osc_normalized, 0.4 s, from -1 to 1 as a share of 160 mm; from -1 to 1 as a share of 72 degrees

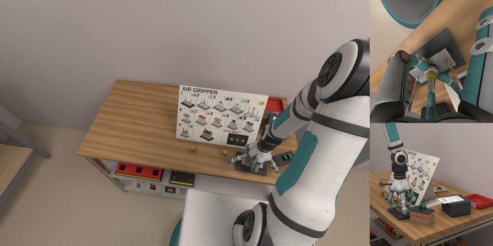R 408 -76 42, 0 0 -100, 100 -4 0, 29, tips 0 -22 133, 113 -37 129, 13 18 132, -13 18 133, -111 -36 131. Base. Camera 13 198 867, 56 9 -82, 16 -99 0

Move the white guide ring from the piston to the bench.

[0.002, 0.002, 0.022, 0.000, 0.000, 0.000, 0.84, 0.000, 0.022, -0.023, -0.037, 0.012, 0.031, -0.004, -0.010, -0.013, 0.005, -0.011, -0.013, 0.045, 0.015, 0.039, 0.000, 0.000, 0.000]
